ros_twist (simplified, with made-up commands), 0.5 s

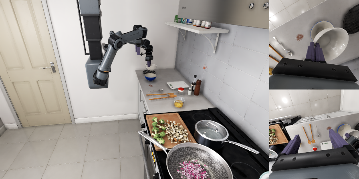R 391 -26 438, 0 0 -100, 0 100 0, 94. L 559 227 214, 6 9 -99, 57 82 11, 6. Base. Camera 190 -1482 803, 10 88 -46, 99 -12 -1

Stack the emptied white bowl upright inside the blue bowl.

right_twist: {linear: {x: 0.000, y: 0.000, z: 0.000}, angular: {x: 0.00, y: 0.00, z: 0.00}}
right_gripper: {position: 0.094}
left_twist: {linear: {x: 0.000, y: 0.010, z: -0.063}, angular: {x: -0.01, y: 0.00, z: 0.00}}
left_gripper: {position: 0.000}
cmd_vel: {linear: {x: 0.000, y: -0.001}, angular: {z: 0.000}}
